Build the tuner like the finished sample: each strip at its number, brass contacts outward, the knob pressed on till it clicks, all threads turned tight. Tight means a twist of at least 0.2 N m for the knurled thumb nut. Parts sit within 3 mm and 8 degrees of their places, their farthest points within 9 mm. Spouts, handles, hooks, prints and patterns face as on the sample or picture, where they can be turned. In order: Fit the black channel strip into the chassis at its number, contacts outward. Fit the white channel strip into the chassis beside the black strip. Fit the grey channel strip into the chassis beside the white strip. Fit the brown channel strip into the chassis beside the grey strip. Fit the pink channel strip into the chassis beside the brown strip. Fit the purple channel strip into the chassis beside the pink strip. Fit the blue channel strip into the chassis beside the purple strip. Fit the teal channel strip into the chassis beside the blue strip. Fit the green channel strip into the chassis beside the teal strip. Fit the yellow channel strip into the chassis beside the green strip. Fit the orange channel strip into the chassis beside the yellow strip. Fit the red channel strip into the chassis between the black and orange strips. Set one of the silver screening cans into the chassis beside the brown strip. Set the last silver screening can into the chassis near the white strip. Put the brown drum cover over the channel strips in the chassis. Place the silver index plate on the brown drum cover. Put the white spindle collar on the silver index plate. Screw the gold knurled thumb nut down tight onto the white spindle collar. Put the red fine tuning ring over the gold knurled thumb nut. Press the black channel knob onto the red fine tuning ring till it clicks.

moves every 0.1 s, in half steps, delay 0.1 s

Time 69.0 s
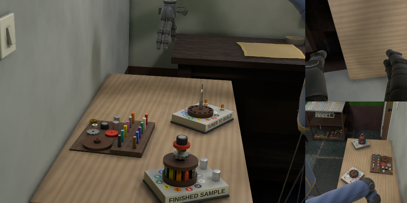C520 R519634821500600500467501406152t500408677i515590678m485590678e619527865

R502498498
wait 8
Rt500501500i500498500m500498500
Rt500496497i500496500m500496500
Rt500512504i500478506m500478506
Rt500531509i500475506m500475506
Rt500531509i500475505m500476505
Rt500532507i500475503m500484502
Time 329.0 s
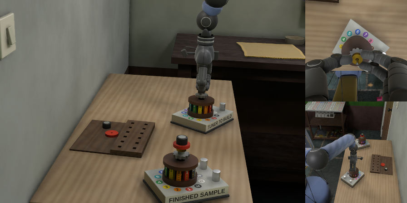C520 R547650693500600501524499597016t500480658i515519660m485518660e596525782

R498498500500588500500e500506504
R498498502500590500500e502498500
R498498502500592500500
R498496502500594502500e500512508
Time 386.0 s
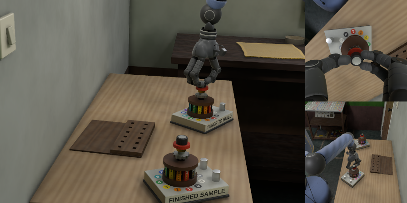C520 R547645694495600498425495434021t500476656i515520659m485519658e599528788

R504520500
R504512500
R504504498
R504498498
R504496498
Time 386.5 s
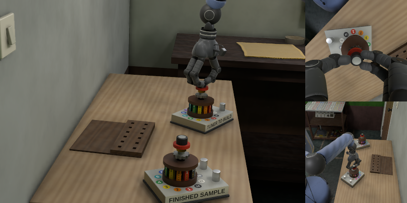C520 R547645694496600498425495434020t500477657i515520659m485519659e599528788

R504494498
hold
hold
R502494498
R502492498
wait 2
Rt500510495i500491495m500491495
Rt500500499i500499500m500499500
Rt500498500i500501500m500501500
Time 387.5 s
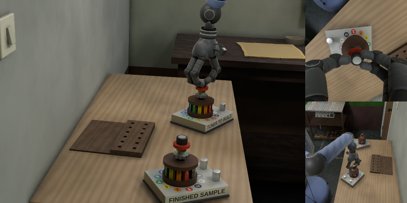C520 R547644694496600498425495434020t500478658i515520660m485520660e600528788

Rt500497500i500503500m500503500
Rt500497500i500504500m500504500
Rt500496500i500505499m500505499
Rt500498500
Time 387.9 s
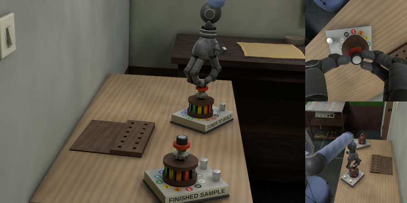C520 R547644694496600498425495434025t500475658i515522661m485522661e600527788

Rt500499501
hold
hold
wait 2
R502488498
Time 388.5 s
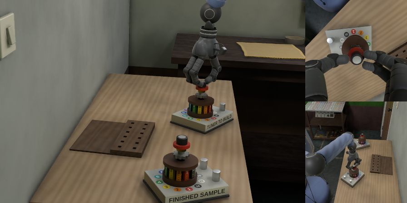C520 R547644694496600498425495434032t500472659i515526660m485526660e600527788

R502476498
R502456498
R498440502e520472502
R490424510e528466504
